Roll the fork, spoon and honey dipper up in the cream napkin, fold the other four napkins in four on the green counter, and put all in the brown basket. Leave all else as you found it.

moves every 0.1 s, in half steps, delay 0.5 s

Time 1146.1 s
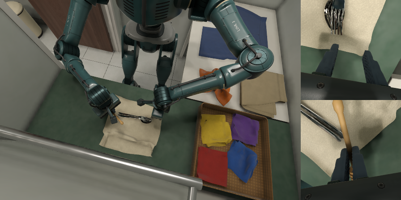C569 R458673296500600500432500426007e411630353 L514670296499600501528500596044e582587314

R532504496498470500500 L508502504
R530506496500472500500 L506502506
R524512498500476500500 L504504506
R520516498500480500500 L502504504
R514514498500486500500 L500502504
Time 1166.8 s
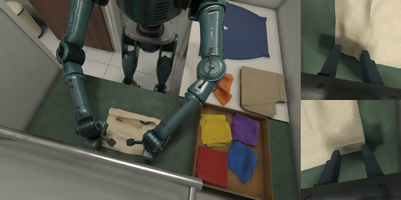C569 R446679264497600491471490405037e423618340 L503677252497599490529510595035e552597311

R494510500506500498500 L500512492504500500503
R490516498508500498500 L500518490508500498500
R490520500510500498500 L502522490510500496500
R492520500508500498500 L502522494508500498500
R494518500506502498500 L502520498506500498500
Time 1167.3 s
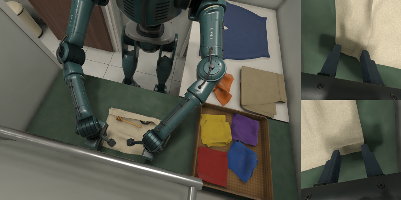C569 R446680264497600491471491405037e423618340 L503677252497600491529510595035e551598311

R496512500 L502516498
R498508500 L500512498e452514524
R498508500 L502508500
R500506500 L500504500e502500502
hold
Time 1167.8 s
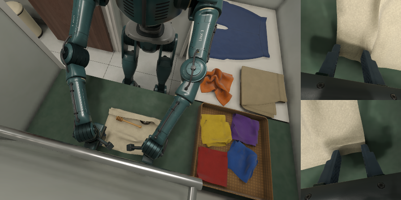C569 R444685264499600498470498405037e429616337 L504683250499600498529502596038e536605315

hold
L500500500
hold
hold
hold
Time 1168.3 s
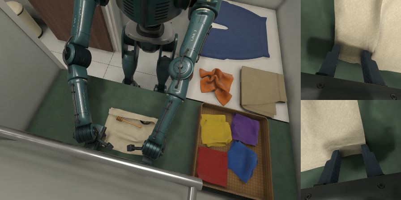C569 R444686264499600499470498405037e430616337 L504685250499600498529502596038e531607318

hold
R500502500
R500504502
R500506502 L500502500
R500506500 L500504500
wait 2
R500500500
hold
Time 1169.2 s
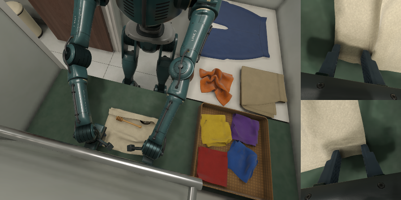C569 R443687265499600499470498405037e430616337 L504685250500600498529502596038e531608318

hold
R500504500 L500502502
L500504502
R500506500 L500506502
R500506500
R500506500
L500504500
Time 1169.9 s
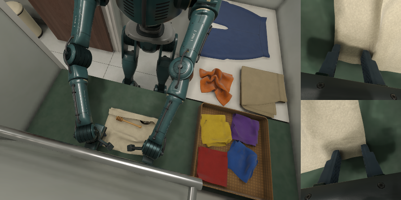C569 R444688264499600498470498405037e431616337 L504686250499600498529502596038e531608318

hold
hold
hold
hold
hold
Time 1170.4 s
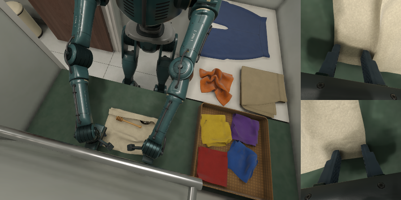C569 R444688264500600499470499405037e432616337 L504686251499600498529502596038e531608318

L500500498
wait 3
Re494510502 L498500498e500504498
Le514502492
L500502498
L502500498500500502497e520496490
Le520496490
L502500498500500500500
R500506500 Le508500496
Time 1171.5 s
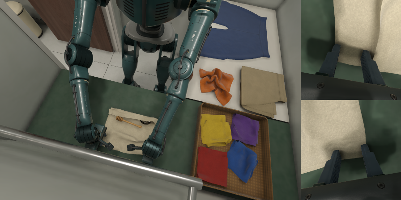C569 R444688264500600499470499405037e431617337 L504687251500600498529502596038e532609318

hold
hold
L500500500500500500503
hold
hold
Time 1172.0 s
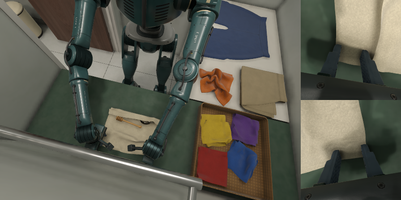C569 R444688264499600499470499405037e430618337 L504686250499600498529502596035e535608316

hold
hold
hold
hold
hold
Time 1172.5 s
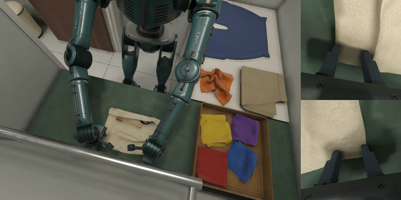C569 R444688264499600499470499405037e430618337 L504686250499600498529502596038e536608315

hold
Le504502496
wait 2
Re494510502 Le508502496
hold
Re492512502 Le510502496
hold
Re494512502 Le510504496
hold
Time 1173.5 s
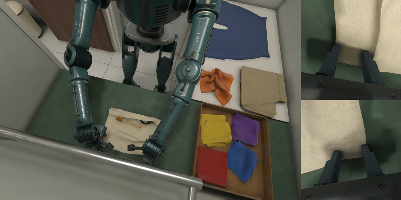C569 R444688264499600499470499404037e429619337 L504686250499600498530502596038e538608315

Re492512502 Le508502496
hold
Re494514502 Le508504496
hold
R500506502e492512502 L500502500e508504496
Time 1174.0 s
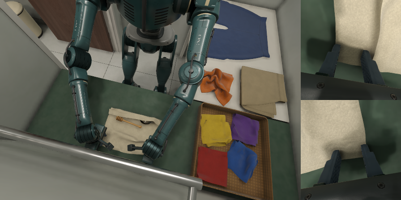C569 R444688264499600499470499405037e428621337 L504686250499600498530502596038e540609314

Re492512502 Le506502496
hold
Re496510500 Le504504498
hold
Re496510500 Le506504498
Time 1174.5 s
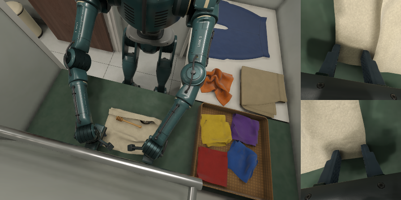C569 R444688264499600499470498405037e427623337 L504686250499600498530502596038e542609313

hold
Re496510500 Le504502498
hold
L500502500
hold
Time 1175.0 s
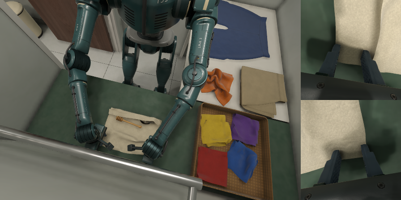C569 R444688264499600499470498405037e426625337 L504686250499600498530502595038e543610312

hold
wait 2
L500502500500500500497
L500504500
R500508500 L500506500
hold
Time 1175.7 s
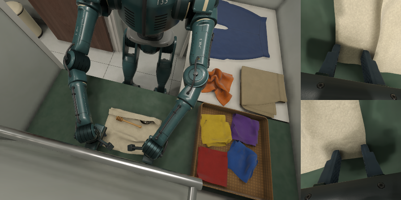C569 R444688264499600498470498405037e425626337 L504686250499600498530502596038e544610312

hold
L500508500
R500508502500500500496 L500508498500500500497
hold
R500506500
hold
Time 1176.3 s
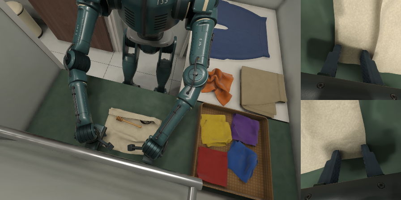C569 R444688264499600499470498405037e426626337 L504686250499600498530502596035e544611312

R500508498500500500495 L500508500500500500496
hold
hold
L498508498
R498506498498500500496 L498508498500500500496
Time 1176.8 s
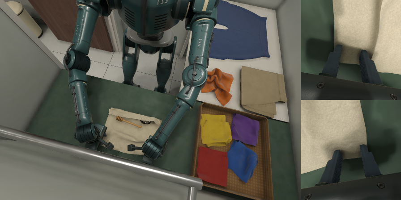C569 R444688265500600499470499404033e426626337 L504687250499600498529502596032e543611312

hold
R498508500500500500500
hold
R498508500500500500495 L500508498498500502495
hold
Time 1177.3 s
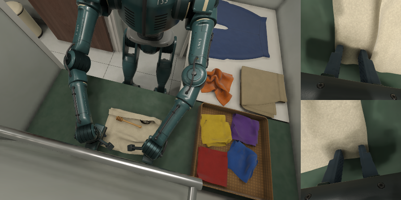C569 R444688265500600499471499404024e426626337 L504687250500600499529501596024e542611312

L502508498500500500500
hold
R498508498500500502496 L500508500500500500495
hold
hold
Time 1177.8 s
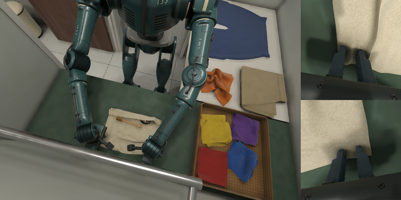C569 R444688265500600499471499404019e426626337 L504687250499600498529502596019e543611312

hold
R498506500500500500495 L500508498500500500496
hold
hold
R498508498
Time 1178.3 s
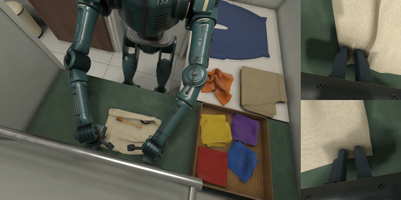C569 R444688265499600499471499404016e426626337 L504687250499600498529502596015e543611312

R498508498498500500495 L502508500500500500495
R498508498498500500495 L502508500500500500495
R498508500500500500495 L500508500500500500495
hold
hold
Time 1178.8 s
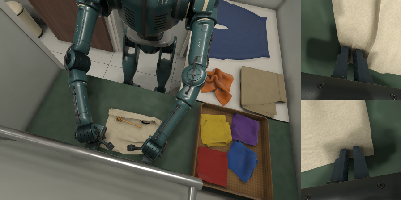C569 R444688265500600499471499404011e426626337 L504687250499600498529502596011e543611312

hold
hold
hold
hold
hold
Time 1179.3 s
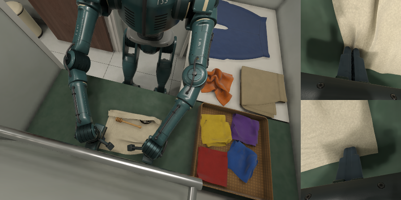C569 R444688265500600499471499404000e425626337 L504687250499600498529502596002e543611312

R498506498
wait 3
R498504500
R498500500
R498496500
R500494498500500500510
R500492498500500500507
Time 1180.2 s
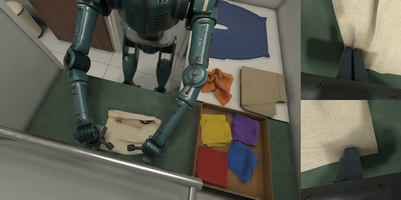C569 R444688265500600499471499404000e426626337 L504687250499600498529502596002e543611312

R502494498500500500521
R500496496502500500500
R500500492502500500535
R500500490502500500500
R500500490502500500519
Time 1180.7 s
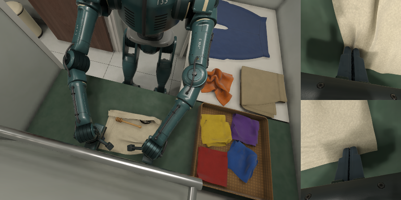C569 R444687265500600499471499404008e425626337 L504687250499600498529502596002e543611312

R500502492
R500504496
R498504498
R498504498
R500504498
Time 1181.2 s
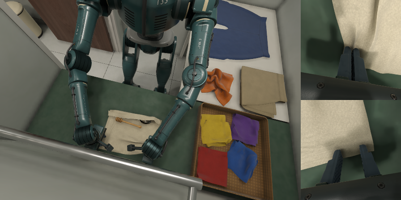C569 R444686263500600500471500404041e429623335 L504687250499600498529502596002e543611312

hold
hold
hold
hold
R500502500
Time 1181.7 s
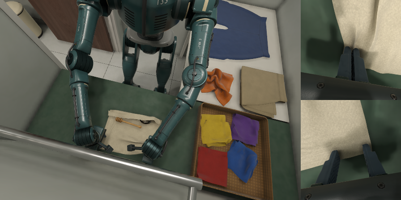C569 R444687262500600500471500404042e430623335 L504687250499600498529502596002e543611312

R500504500
R500506500
R502508498
hold
hold
L500502500
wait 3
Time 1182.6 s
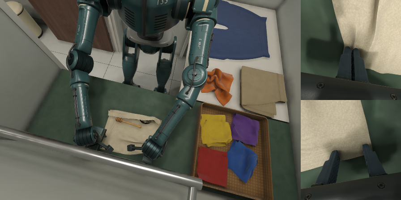C569 R444688262500600500471500404042e431623335 L504687250499600498529502596002e543611312

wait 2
R500502500
R500504500
R500506500
hold
R500508500
hold
R500508500500502500493
hold
R500508502500500500490
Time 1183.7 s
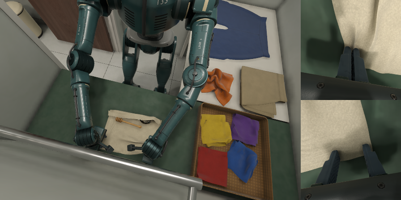C569 R444688262500600500471500404042e431623335 L504687250499600498529502596002e543611312

R500508504
R500508504500500500495
R500508504
R500508504500500500495 L500502498
hold
R498508504502500500495
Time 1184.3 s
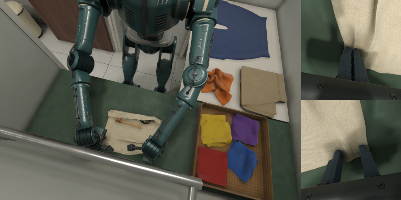C569 R444688262500600500470500404030e431623335 L504687250499600498529502596002e543611312

hold
R498508504500502500494
hold
R500510506500500500495
R500510508502500500495
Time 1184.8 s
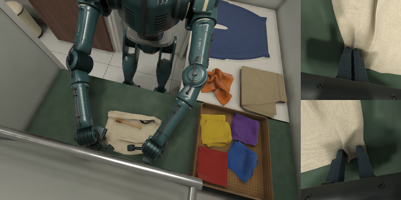C569 R444688263500600501471500404016e430624335 L504687250499600498529502596002e543611312

R500508506
hold
hold
R498510504
hold
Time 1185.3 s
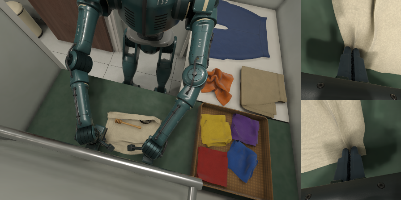C569 R445688264500600500470500404002e428625336 L504687250499600498529502596002e543611312

hold
R498508504 L500500500
R500506504
R500504504 L500496500
R498498504 L500492502
R498492504 L500488504
R500488504500498500500 L502486504
R502482506 L504480506502498500500
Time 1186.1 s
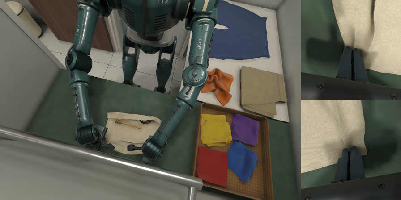C569 R445688264500600500470500405002e428625336 L504686250499600498529502596002e544611312

R502480508 L504474508
R500478510 L504470510502498498500
R500476512500498500500 L504468512
R502476512 L504468514
R502478514 L506468514502498500500
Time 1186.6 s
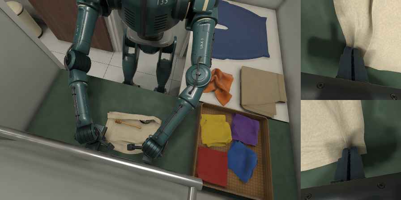C569 R445686265500600501471501404002e425625337 L504684251499600498529502596002e547608311

R502478514500498500500 L506472516
R502480514 L504474516
R502484516 L506476516
R504484518498498500500 L506476518498500500500e528472500
R504484520 L506478522498498500500
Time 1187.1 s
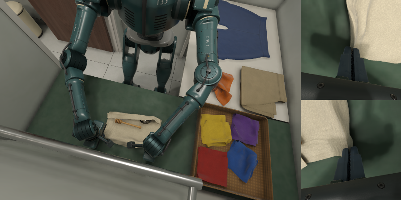C569 R445680268500600500472500404002e420626339 L505675254500600499528501596002e554602310

R504482522498500500500 L506478524
R504484520498500502500 L508480522500498502500
R504486522 L508482522
R504490522498498500500 L506484524498500500500
R504492522 L506486524498500500500
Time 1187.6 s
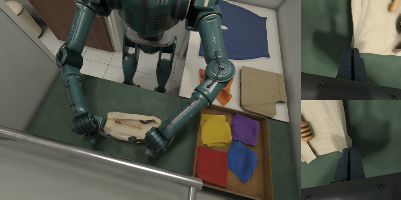C569 R446675272500600499473499404002e415627341 L507668259500600499527501596002e561596310

R504492520 L508490522498498500500
R506492520500498500500 L508490522
R506494522498498502500 L506490522498498500500
R504496522498498502500 L506492524
R504496522 L506494524500498502500
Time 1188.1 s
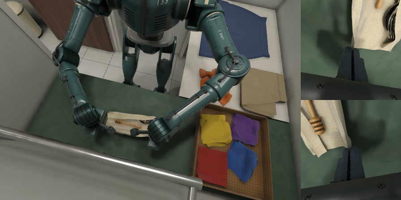C569 R447671278499600497474497403002e411629344 L509663265499600497526503597002e569592311

R506494520500498500500 L506494524500498502500
R504496520498498500500 L506494524498498500500e518488506
R504498522 L506494524e514482506
R504498520 L506496522500498500500e516490506
R504498516500498500500 L506498518e512496504
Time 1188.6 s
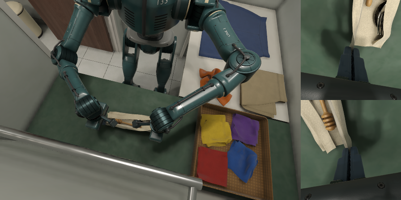C569 R448669284498600495476495403002e408630347 L511660272499600495524505597002e575589312

R504500512e488494504 L504500514
R502500510e488490502 L502500510498500500500
Re494492500
hold
hold
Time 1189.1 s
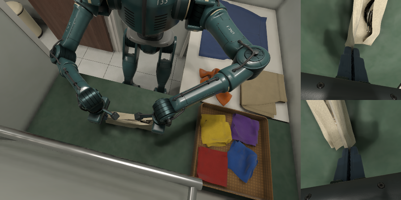C569 R450668290498600494477494403002e405632349 L512659278498600494523506597002e579587313

hold
hold
R500498502 L500498502
R500496504498500502500 L502494504
R500492506 L502490506
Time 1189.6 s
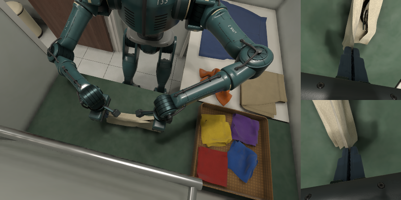C569 R450668291498600494478494403002e404630350 L513659279498600494523507597002e580586314

R502488506e492486498 L502490508
R502486506e488480496 L502490510
R500488508e488482498 L502488510
R500488508e490486500 L502488508
R502486508e492484498 L502488508
R502488506e492484498 L502490510500498500500
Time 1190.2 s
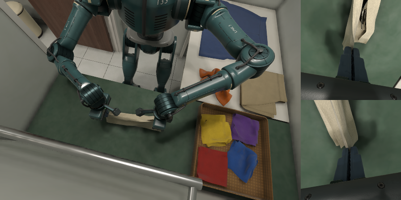C569 R450666292497600493478493403002e403629349 L513657281498600494523507597002e581586314

R502490506e492484498 L502492508
R500492504 L502494504
R500496502 L502496504
R500498502 L500496502
L500498500
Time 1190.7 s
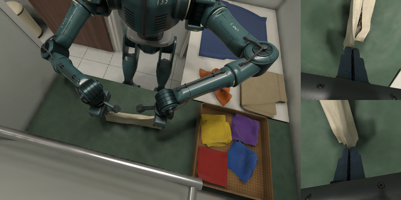C569 R451663294497600493477493403002e400625349 L513654283498600493522507597002e582584315

hold
hold
hold
R500500502498500500500 L502502506
R500500506 L502502512498500502500
